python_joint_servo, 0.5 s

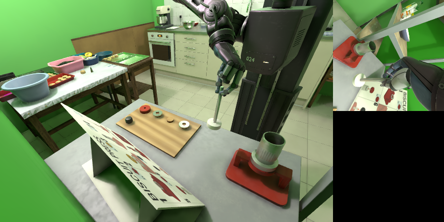R joints 127 24 -117 118 79 -31 10, 458 63 1122, 47 -3 -88, 6 100 0, 3, tips 13 32 105, 20 48 106, 5 47 105, -8 35 50, -18 34 46. Torso joints 697. Base. Camera 789 268 1327, -47 -66 -58, -78 62 -7
arm.servo_j([2.214, 0.425, -2.038, 2.059, 1.386, -0.541, 0.180])
arm.gripper.move(0.003)
arm.move_thumb(0.013, 0.032, 0.105)
arm.move_index(0.020, 0.048, 0.106)
arm.move_middle(0.005, 0.047, 0.105)
arm.move_ring(-0.008, 0.035, 0.050)
arm.move_little(-0.018, 0.034, 0.046)
torso.move(0.697)
base.move(0.000, 0.000, 0.000)

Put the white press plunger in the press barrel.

arm.servo_j([2.222, 0.164, -1.842, 1.858, 1.722, -0.581, -0.053])
arm.gripper.move(0.000)
arm.move_thumb(0.013, 0.039, 0.103)
arm.move_index(0.019, 0.044, 0.104)
arm.move_middle(0.005, 0.044, 0.104)
